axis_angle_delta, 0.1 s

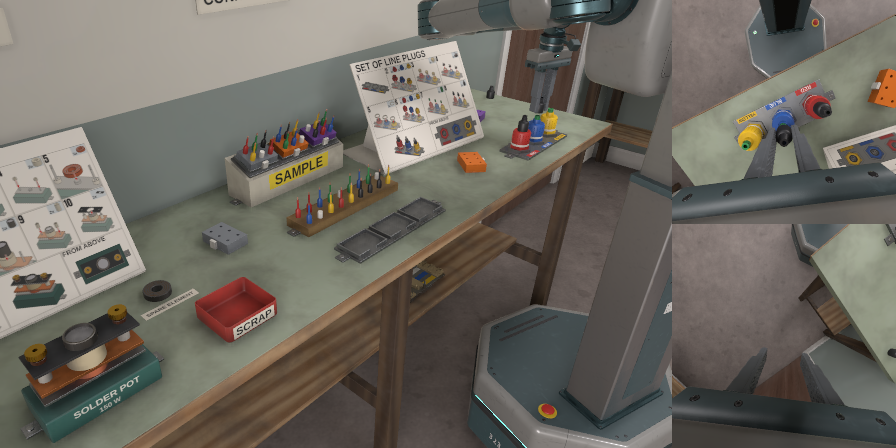R 591 -601 198, 0 0 -100, 48 88 0, 62. L 389 -80 115, 0 1 -100, 0 100 1, 28. Base. Camera -701 1177 651, 75 -41 -52, -47 -88 0

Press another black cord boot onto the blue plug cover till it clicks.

right position: 0.0 0.1 0.0
left position: -0.1 -0.3 0.0; rotation: -1.00 0.09 -0.03 0.2; gripper: 2.0
base: 0.0 0.0 0.0
